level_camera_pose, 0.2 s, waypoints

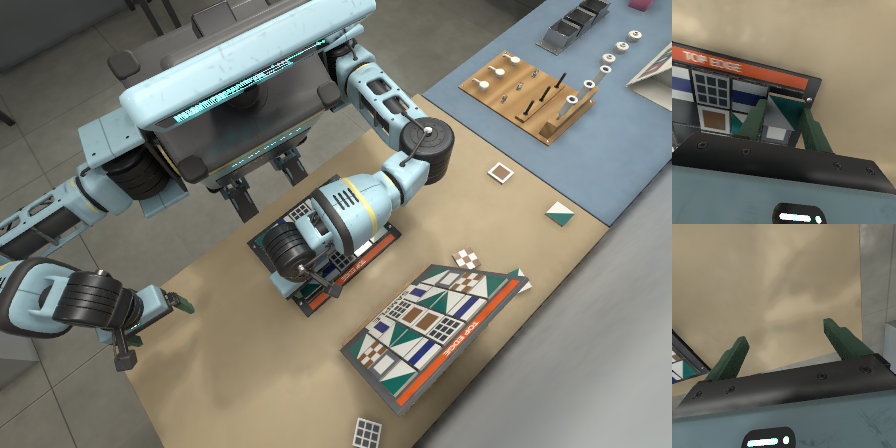R -398 685 113, 0 100 0, -83 0 -55, 105. L -111 727 203, 1 100 0, -75 0 -66, 47. Base. Camera 774, -6 90 43, 100 7 0
R401671278500600500417500445105 L472682301501600500425500434047 B500500500

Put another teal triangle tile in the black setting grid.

L472683301501600500425500434039
